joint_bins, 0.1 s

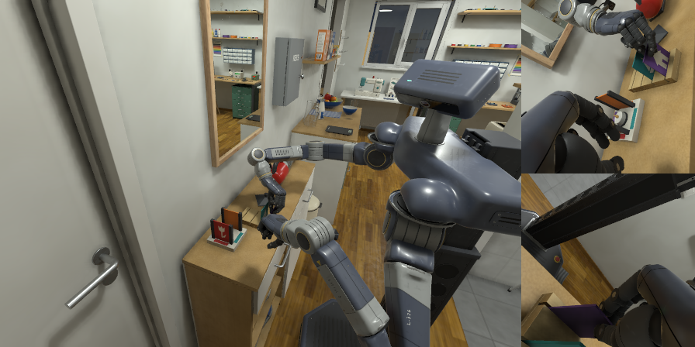R joints 28 74 -80 65 116 -104 -137, 453 -84 90, 3 42 -91, -99 16 4, 0, tips 15 38 125, 24 53 126, 6 53 126, -10 40 66, -21 39 60. L joints 80 55 -77 129 71 -66 -25, 418 164 166, 39 -6 -92, -48 84 -26, 16, tips 15 -31 124, 24 -62 125, 6 -62 125, -10 -40 66, -22 -39 59. Torso joints 568. Base. Camera 318 698 712, 21 -84 -49, -96 -26 3

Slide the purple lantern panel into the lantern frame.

129 130 131 130 130 127 133 0 128 130 126 128 128 127 128 127 127 128 127 127 129 128 127 128 128 128 128 128 128 128 42 128 128 128 128 128 128 128 128 128 128 128 128 128 128 128 128 128 128 128
